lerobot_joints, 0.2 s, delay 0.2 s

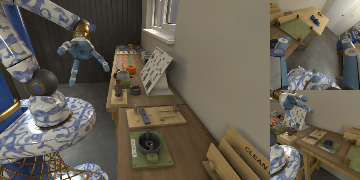R joints -13 -24 26 142 -46 93 -147, 247 -70 334, 17 -88 -44, -98 -21 5, 142, tips 0 -82 147, 71 41 147, -71 41 147. Torso joints 534. Base. Camera 400 -502 479, 5 89 -46, 100 -5 0
{"j1.pos": -13.4, "j2.pos": -23.8, "j3.pos": 25.6, "j4.pos": 142.1, "j5.pos": -45.7, "j6.pos": 93.1, "j7.pos": -147.4, "grip.pos": 100, "thumb_x.pos": 0.0, "thumb_y.pos": -81.8, "thumb_z.pos": 146.7, "index_x.pos": 70.7, "index_y.pos": 40.8, "index_z.pos": 146.7, "middle_x.pos": -70.7, "middle_y.pos": 40.8, "middle_z.pos": 146.7, "t1.pos": 533.8, "forward.pos": 0.0, "left.pos": 0.0, "turn_left.pos": 0.0}

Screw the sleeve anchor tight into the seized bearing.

{"j1.pos": -13.0, "j2.pos": -19.1, "j3.pos": 26.1, "j4.pos": 138.9, "j5.pos": -42.9, "j6.pos": 88.6, "j7.pos": -141.5, "grip.pos": 90, "thumb_x.pos": 0.0, "thumb_y.pos": -69.6, "thumb_z.pos": 146.7, "index_x.pos": 60.5, "index_y.pos": 34.6, "index_z.pos": 146.8, "middle_x.pos": -60.5, "middle_y.pos": 34.7, "middle_z.pos": 146.8, "t1.pos": 533.8, "forward.pos": 0.1, "left.pos": 0.0, "turn_left.pos": 0.0}
